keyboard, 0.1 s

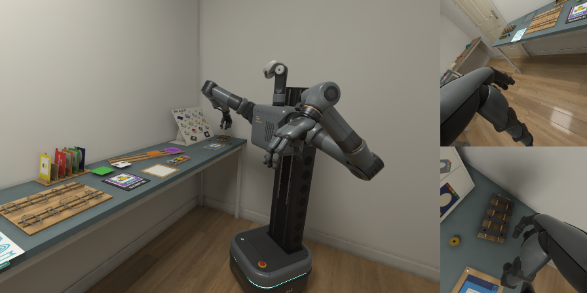R 44 344 1775, -20 94 -28, 54 35 76, 33, tips 17 11 114, 27 78 111, 6 44 75, -13 40 67. L 203 211 633, 0 100 0, 91 0 41, 96, tips 17 13 122, 29 -106 123, 6 -107 125, -18 -107 121. Base. Camera 1257, 1 27 96, 100 -3 0

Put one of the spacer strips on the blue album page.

R> d2 f7 w15 i3 q2 l2 x14 thumb 0 3 0 index 0 -3 0
